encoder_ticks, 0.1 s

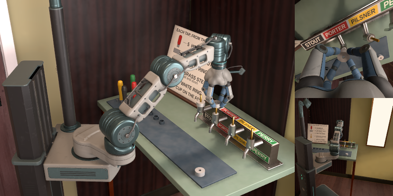R joints 38 -72 42 48 -35 90 -163, 563 197 181, 1 0 -100, -61 -79 0, 33, tips 0 -27 156, 25 0 156, 0 25 156, -27 0 156. Torso joints 561. Base. Camera 382 -1356 1011, -6 88 -46, 100 6 -2
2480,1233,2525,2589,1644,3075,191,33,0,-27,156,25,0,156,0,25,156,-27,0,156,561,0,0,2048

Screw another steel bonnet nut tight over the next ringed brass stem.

2492,1221,2541,2575,1634,3073,201,19,0,-20,153,13,-2,151,0,13,151,-13,-2,150,561,0,0,2048
